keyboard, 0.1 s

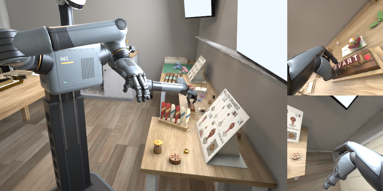R -27 249 718, 0 100 0, 69 0 -72, 96, tips 17 -13 122, 29 106 123, 6 107 125, -18 107 121. L 398 582 1485, 5 95 31, -97 12 -21, 5, tips 17 -31 124, 25 -61 125, 6 -45 63, -14 -43 56. Base. Camera 632, 1 34 94, 100 -2 0

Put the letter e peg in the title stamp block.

L> x1 thumb -1 3 0 index 0 -3 0
